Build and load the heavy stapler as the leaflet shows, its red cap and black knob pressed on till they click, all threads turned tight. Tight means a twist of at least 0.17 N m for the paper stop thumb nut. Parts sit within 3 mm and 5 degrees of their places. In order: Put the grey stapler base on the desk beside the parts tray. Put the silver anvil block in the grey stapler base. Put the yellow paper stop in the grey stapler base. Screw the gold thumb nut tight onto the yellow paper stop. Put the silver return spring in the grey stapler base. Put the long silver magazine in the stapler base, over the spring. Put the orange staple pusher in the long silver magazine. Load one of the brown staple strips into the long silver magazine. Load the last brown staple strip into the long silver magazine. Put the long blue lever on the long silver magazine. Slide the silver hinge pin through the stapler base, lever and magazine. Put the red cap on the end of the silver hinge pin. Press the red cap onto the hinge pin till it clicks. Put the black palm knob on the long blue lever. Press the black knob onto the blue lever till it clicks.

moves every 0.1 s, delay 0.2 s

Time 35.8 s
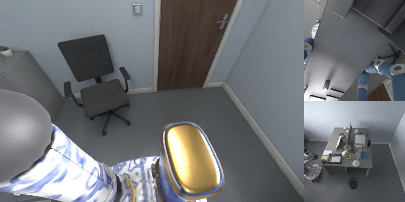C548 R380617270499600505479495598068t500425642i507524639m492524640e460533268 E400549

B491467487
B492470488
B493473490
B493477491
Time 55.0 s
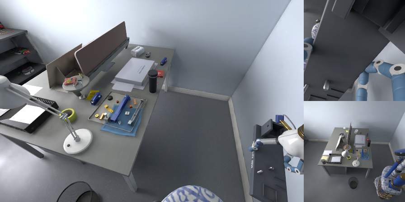C545 R609618299504600497587495451068t500425642i507524639m492524640e554534242 E531546

B507499504
B504499503
hold
hold
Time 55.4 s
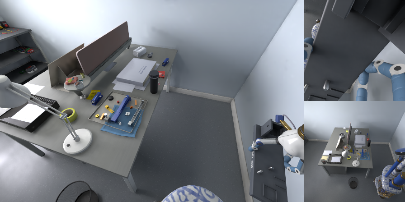C545 R609618299504600497587495451068t500425642i507524639m492524640e554534241 E531546

hold
hold
hold
B501499502
B504498507
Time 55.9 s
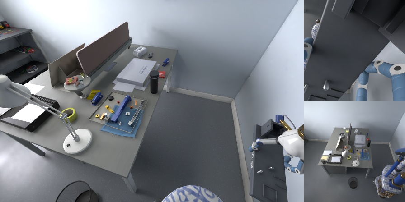C545 R609618299504600497587495451068t500425642i507524639m492524640e554534242 E531546

B507497513
B510495520
B513493525
B516491531
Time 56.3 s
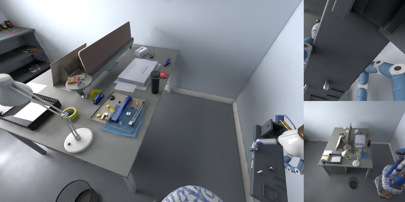C545 R609618299504600498587495451068t500425642i507524639m492524640e554534242 E531546

B519490536
B522489542
B524488547
B527486553
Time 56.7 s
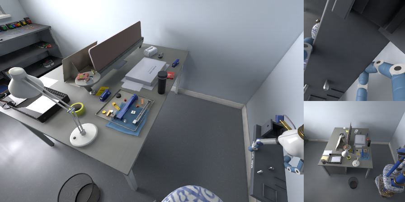C545 R609618299504600497587495451068t500425642i507524639m492524640e554534242 E531546

B530485557
B532485561
B534484565
B537483569
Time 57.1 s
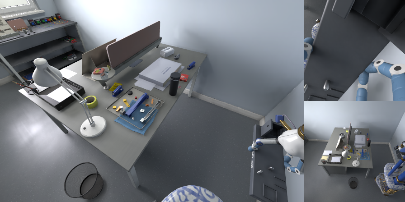C545 R609618299504600497587495451068t500425642i507524639m492524640e554534242 E531546

B538482572
B540481576
B541481578
B543480581
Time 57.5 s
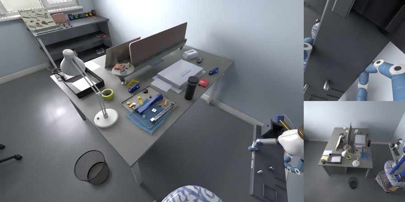C545 R609618299504600497587495451068t500425642i507524639m492524640e554534242 E531546

B544480582
B544480583
B545479585
B545479585
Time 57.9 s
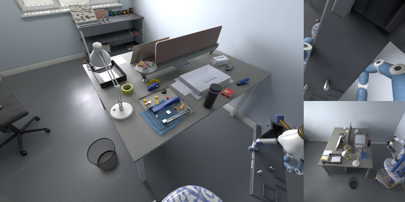C545 R609618299504600497587495451068t500425642i507524639m492524640e556534244 E531546

B545479585
B545479585
B545480585
B544480584
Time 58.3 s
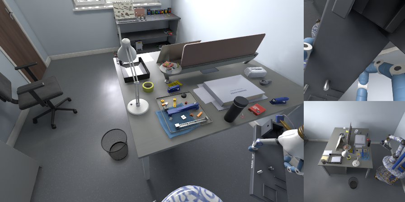C545 R609618299504600497587495451068t500425642i507524639m492524640e554534242 E531546

B543480581
B542480579
B541481577
B539482575
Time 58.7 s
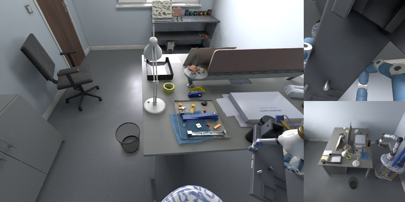C545 R609618299504600497587495451068t500425642i507524639m492524640e554534242 E531546

B538482572
B536483568
B534484564
B531485560
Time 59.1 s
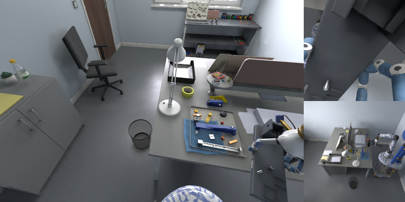C545 R609618299504600497587495451068t500425642i507524639m492524640e555534243 E531546

B529485555
B526486551
B524488546
B521490540
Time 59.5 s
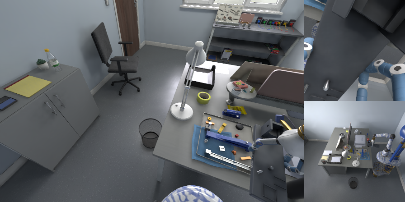C545 R609618299504600497587495451068t500425642i507524639m492524640e554534242 E531546

B518491535
B515492529
B512493523
B509495518
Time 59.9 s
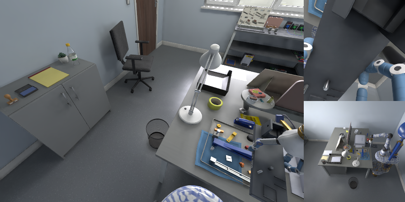C545 R609618299504600497587495451068t500425642i507524639m492524640e554534242 E531546

B506497512
hold
hold
hold
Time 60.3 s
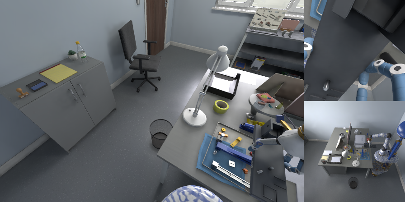C545 R609618299504600497587495451068t500425642i507524639m492524640e554534242 E531546

hold
hold
R495497503501494502500
R489501507501487502500
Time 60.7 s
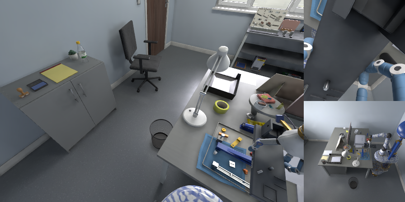C545 R609618299504600497587495451068t500425642i507524639m492524640e554534242 E531546

R487503510501484502500
R487502510501483502500
R487502510500483502500
R487503509500483502500
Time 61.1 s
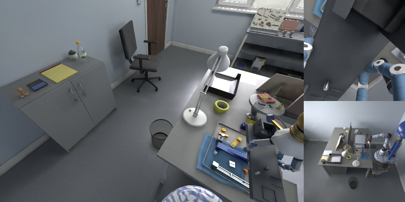C545 R605621302504600498594496465068t500425642i507524639m492524640e554534242 E531546

R487504510501483503500
R487503510501483503500
R487503509500484502500
R486503509500484502500
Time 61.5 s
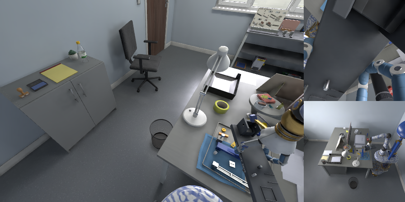C545 R600625306504600499599496490068t500425642i507524639m492524640e554534244 E531546

R487503510501483502500
R487502510501483502500
R487502509500484503500
R487503509500484503500
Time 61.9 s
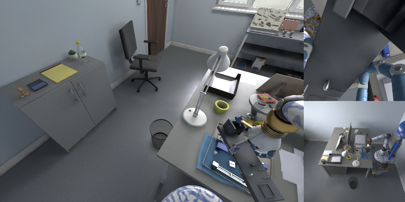C545 R593629311503600500598497519068t500425643i507524639m492524640e553534247 E531546

R487503510500483502500
R487503509500483502500
R487502509500484502500
R488502510500484502500
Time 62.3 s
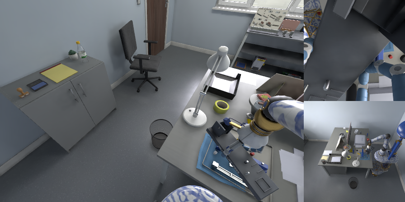C545 R588632315502600501592498540068t500425643i507524639m492524640e553534249 E531546

R488503510500484502500
R487503509500483502500
R487503509500483501500
R487502509500484501500
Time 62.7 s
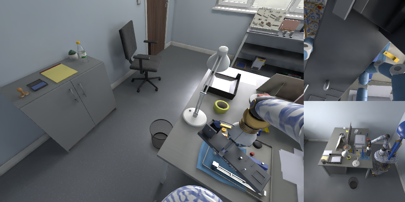C545 R582637320501600502577498564068t500425643i507524639m492524640e552535254 E531546

R487503510500484502500
R487503509499483502500
R488503509499483501500
R487503509500483501500
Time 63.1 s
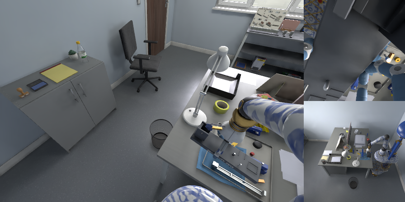C545 R577640324500600503561497579068t500425642i507524639m492524640e552535257 E531546

R487502510500484501500
R488502510499484501500
R488503509499483501500
R487503509500483501500
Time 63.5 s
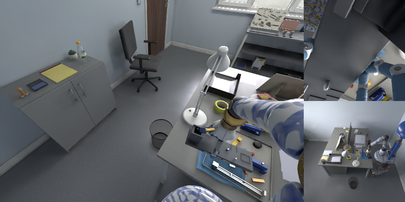C545 R571644328500600504539497592068t500425642i507524639m492524640e551536261 E531546

R487503509500484501500
R487503510499484500500
R488503510499483500500
R487504510500483500500
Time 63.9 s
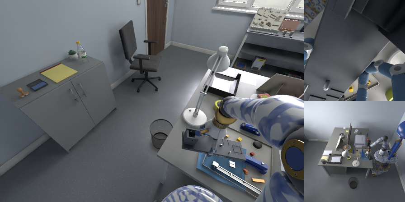C545 R566648333498600504515496599068t500425642i507524639m492524640e550538266 E531546

R488505509500484500500
R487506510499484500500
R487507511499483500500
R487508511500483500500
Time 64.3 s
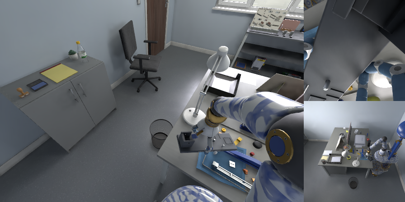C545 R560652337498600505489494599068t500425642i507524639m492524640e549539271 E531546

R487511511500484500500
R486514512500484499500
R487518513500486499500
R489522512499488499500
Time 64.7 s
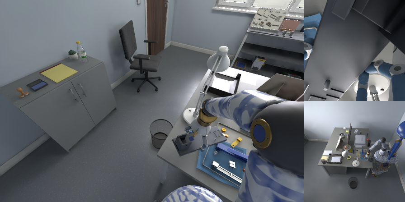C545 R554659342496600506464493593068t500425642i507524639m492524640e549543278 E531546

R492523510499493499500
R494522508
R496518505
R498515504
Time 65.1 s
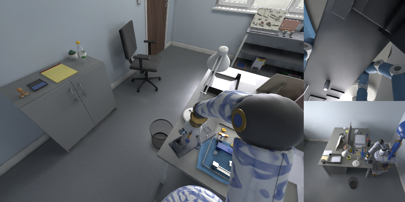C545 R549671348496600506448493585068t500425642i507524639m492524640e549549288 E531546

R498511503
R498507503
R499501501
hold
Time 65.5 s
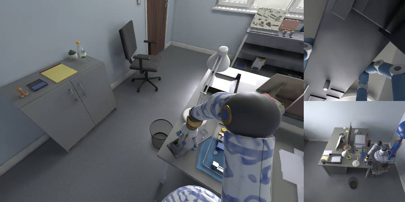C545 R547681350496600506449493586068t500425642i507524639m492524640e548554295 E531546

hold
hold
R499497500
R498500500500500498500
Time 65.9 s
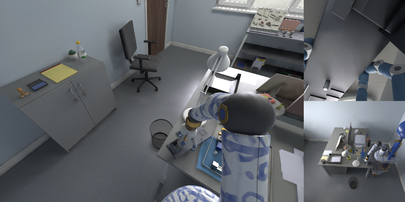C545 R547682351496600506449493586068t500425642i507524639m492524640e548555297 E531546

R497501499
R498501499499500498500
R499502499499500498500
R499502499
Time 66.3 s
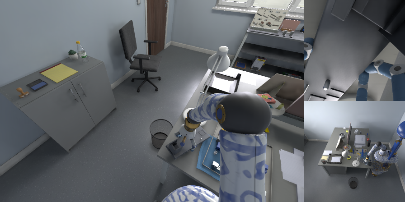C545 R546684351497600507449492586068t500425642i507524639m492524640e547556298 E531546

R500501499
R501502499
R501502499
R500501499
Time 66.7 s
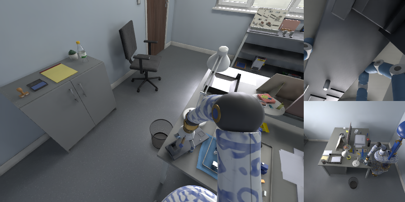C545 R546688351498600507449493586068t500425642i507524639m492524640e547558300 E531546

R500500498
R500500498
hold
hold
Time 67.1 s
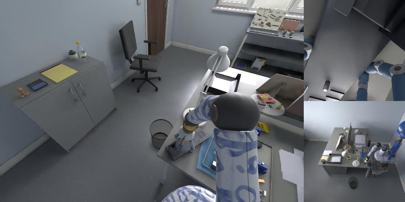C545 R546689351499600506449494586068t500425642i507525639m493524640e546560301 E531546

R500503499499500499500t500532503i489483491m512483491
R500502499t500499500i499500500m501500500
R500501500i501500501m499500501
Rt500499500i502500501m498500501
Rt500499500i503500501m497500501
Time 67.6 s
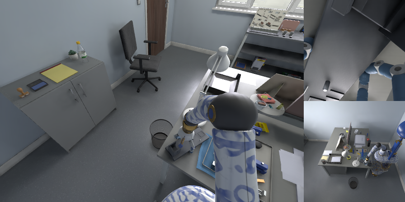C545 R546690351500600506449495586071t500423642i507526639m493526639e545560302 E531546

R500500499t500499500i503500500m497500500
Rt500499501i518504503m483506503
Rt500498503i536507505m465509505
Rt500497504i548514504m453511504
Rt500496503i541509503m462510503
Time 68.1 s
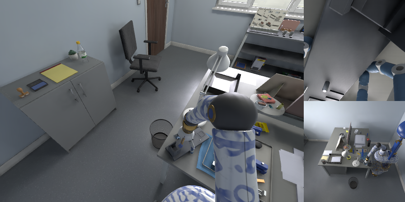C545 R546690351500600505449495586076t500421642i512527640m488527641e545560302 E531546

Rt500501503i540512499m471506501
R499502500t500505503i536510494m480505500
R500498500t500506503i524507494
R500492500t500506503i503500501
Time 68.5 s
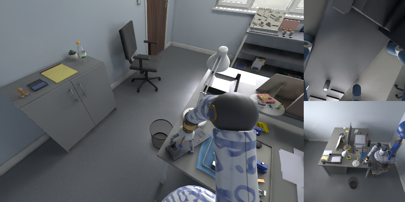C545 R546689351499600505449495586133t500417646i560538646m442539647e545560301 E531546

R500483500t500505502i491496504
R500474500501500500500i489496505e496485484
R500468500t500501500
R499467500t500496498
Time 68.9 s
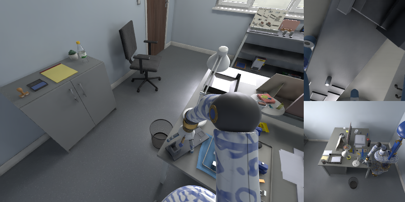C545 R546686351500600505449495586142t500422649i578543644m429542646e545557299 E531546

R500479500t500495498
Rt500495498
R500499501
hold
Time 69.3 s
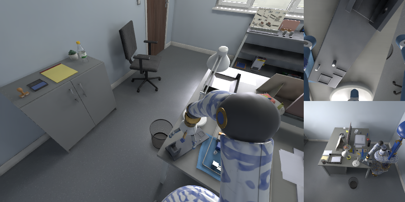C545 R546673351500600506448495585142t500421648i572541646m429542646e544551292 E531546

R501498499
R506489497
R513478494
R522473490498500501500
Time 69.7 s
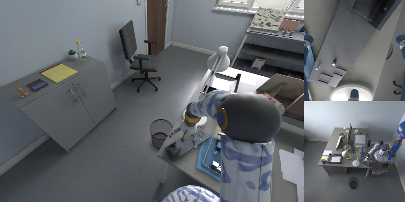C545 R546672351500600506448495586142t500418647i572541646m429542646e545550290 E531546

R530474487496499502500
R538476484494499502500
R543479481493499503500
R545483480492499503500
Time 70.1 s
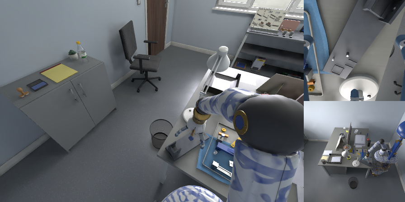C545 R555663347498600503448496585142t500418647i572541646m429542646e549546284 E531546

R546484480491498503500
R546484480491498503500
R546485480492499503500
R546485480492499503500
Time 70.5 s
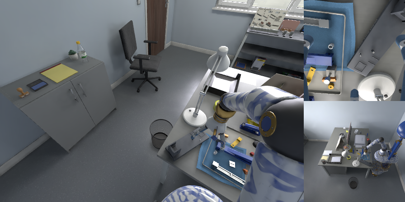C545 R575654339494600492446503584142t500418647i572541646m429542646e557544281 E531546

R546485480491498504500
R546485480491498504500
R545485481492499503500e517509508
R540486482493499502500
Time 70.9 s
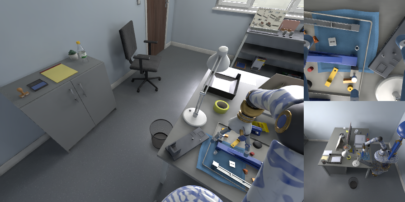C545 R595648330489597480443511582142t500418647i571541646m429542646e566546282 E531546

R534489485494499502500
R529491487495499502500
R523493490495499502500
R512496495
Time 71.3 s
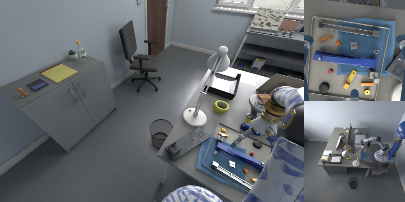C545 R613642323486594470441516579142t500418647i571541646m429542646e573550285 E531546

hold
R500499499
hold
R500500500
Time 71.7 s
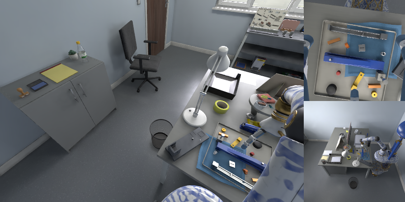C545 R619640320484593466440519578142t500418647i571541646m429542646e577553286 E531546

hold
R500501502
R500501503
hold
hold
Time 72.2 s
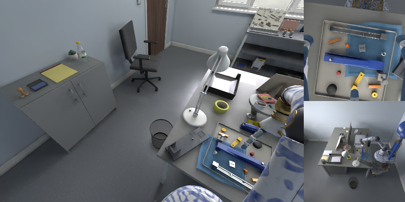C545 R619640320484593466440519578142t500418647i571541646m429542646e577553286 E531546

R499502499500502499500t500501500i499499501m501499501
R496510498502510495500t500506500i494497501m506496501
R492519497505519490500t500512500i489494500m511493500
R490524495506524488500t500511500
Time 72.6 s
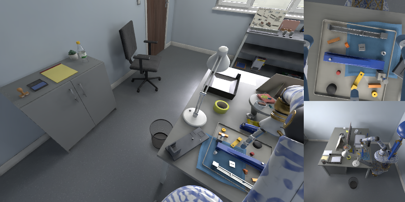C545 R619640321484593466441519579142t500418647i571541646m429541646e576553286 E531546

R490525495507526488500t500509499i492495499m509495499
R490525495508526489500t500506500i491495500m509495500
R489525495508527490500t500505500i490494500m510494500
R489525495508527492500t500505500i490494500m511494500
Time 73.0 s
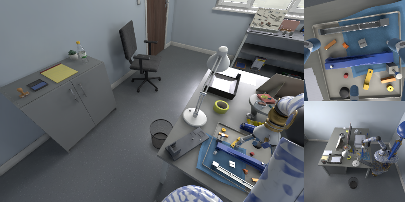C545 R615650319490597478474519595122t500431647i560535647m441534647e572549283 E531546

R489525496508526493500t500507500i490494500m510494500
R490523495508524494500t500508500i490494500m510494500
R492518496507519495500t500508500i490494500m510494500
R496510498505511497500t500508500i490494500m510494500
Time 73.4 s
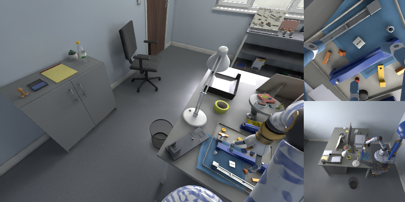C545 R611662318497600493516508598100t500438647i549528647m452528647e568546280 E531546

Rt500508500i490494500m510494500
Rt500509500i490494500m510494500
Rt500509500i489494500m510494500
Rt500512500i495497500m505497500
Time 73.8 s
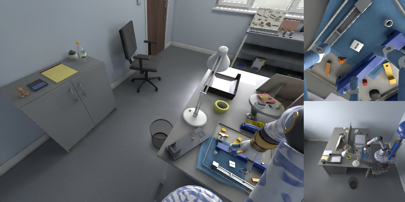C545 R609667317500600500534499594076t500447647i537521647m464521647e566545279 E531546

Rt500512500i495497500m505497500
Rt500512500i497498500
Rt500502499i496498499m504498499
Rt500514495i480489492m519489492
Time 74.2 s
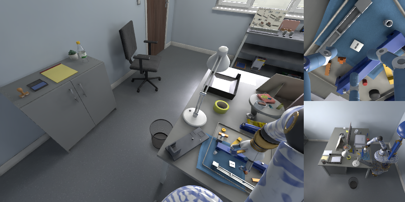C545 R609667317500600500534500594054t500460647i529516647m472516647e566545279 E531546

Rt500504500i499500500m500501500
Rt500509498i491495497m509495497
Rt500498502i509505503m491505503
hold
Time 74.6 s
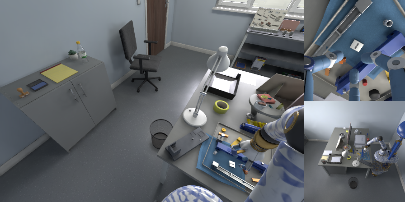C545 R609667317500600500534500594028t500472644i517510643m483510643e566545279 E531546

hold
Ri504502501m496502501
Rm498501501
hold
